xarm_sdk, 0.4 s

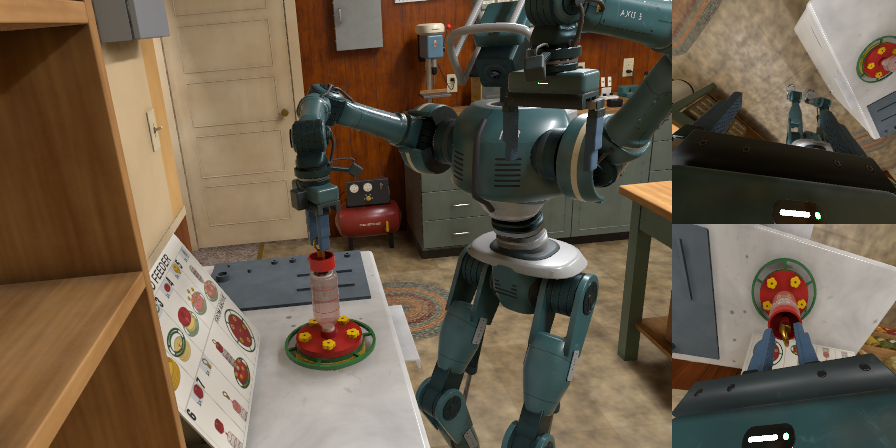R 540 -97 248, 0 0 -100, 22 97 1, 28. L 435 318 444, 0 0 -100, 0 -100 0, 110. Base. Camera 1187 716 653, -61 -72 -34, -74 67 -8
right.set_servo_cartesian([539.9, -96.8, 247.8, 179.7, 0.0, 167.0])
right.set_gripper_position(213)
left.set_servo_cartesian([434.6, 318.0, 444.3, -180.0, 0.0, 0.0])
left.set_gripper_position(850)
base.move(0.0, 0.0, 0.0)

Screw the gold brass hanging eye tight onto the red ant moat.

right.set_servo_cartesian([539.9, -96.5, 249.2, 179.7, 0.0, 167.1])
right.set_gripper_position(312)
left.set_servo_cartesian([434.7, 318.1, 443.7, -180.0, 0.0, 0.0])
base.move(-0.1, -0.1, 0.0)
